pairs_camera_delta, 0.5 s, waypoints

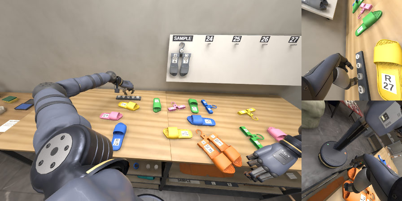R 413 276 398, -6 69 72, -88 30 -36, 59, tips 14 9 124, 23 83 126, 6 84 125, -10 40 66, -21 39 59. L -177 -58 826, -12 53 84, -93 23 -28, 17, tips 15 -24 124, 15 -69 125, 6 -43 74, -10 -40 66, -21 -39 59. Base. Head 44 40. Camera 542, 0 -77 -64

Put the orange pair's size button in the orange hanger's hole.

R: position x=+0 y=+0 z=+0 grip=-1 thumb thumb_x=+0 thumb_y=+0 thumb_z=+0 index index_x=+1 index_y=+0 index_z=+0 middle middle_x=-1 middle_y=+0 middle_z=+0 ring ring_x=+0 ring_y=+0 ring_z=+0 little little_x=+0 little_y=+0 little_z=+0 | L: position x=-9 y=+23 z=+20 rotation rx=+0.8 ry=-0.2 rz=+0.3 thumb thumb_x=+0 thumb_y=+0 thumb_z=+0 index index_x=+0 index_y=-1 index_z=+0 middle middle_x=+0 middle_y=+0 middle_z=+0 ring ring_x=+0 ring_y=+0 ring_z=+0 little little_x=+0 little_y=+0 little_z=+0 | base forward=+0 left=+0 turn_left=+0.0
